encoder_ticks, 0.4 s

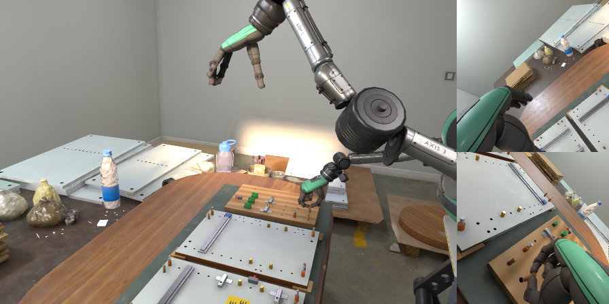R joints 17 60 -32 100 60 -46 -1, 476 -295 240, 0 0 -100, 90 43 0, 0, tips 17 36 106, 19 54 108, 7 44 65, -10 41 58, -22 41 53. L joints 108 14 -49 50 52 -103 25, 598 142 767, 0 0 -100, -100 0 0, 96, tips 15 12 123, 21 -106 124, 4 -106 125, -13 -107 122, -28 -104 102. Torso joints 408. Base. Camera 247 919 884, 41 -85 -33, -90 -44 2
2243,2729,1681,3186,2728,1520,2034,0,17,36,106,19,54,108,7,44,65,-10,41,58,-22,41,53,3274,2211,1487,2621,2639,880,2330,96,15,12,123,21,-106,124,4,-106,125,-13,-107,122,-28,-104,102,408,0,0,2048

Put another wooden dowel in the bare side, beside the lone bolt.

2254,2726,1688,3325,2637,1441,2181,0,18,39,105,20,50,106,7,45,64,-10,43,57,-21,41,53,3274,2211,1487,2621,2639,880,2329,96,15,12,123,21,-106,124,4,-106,125,-13,-107,122,-28,-104,102,408,0,0,2048
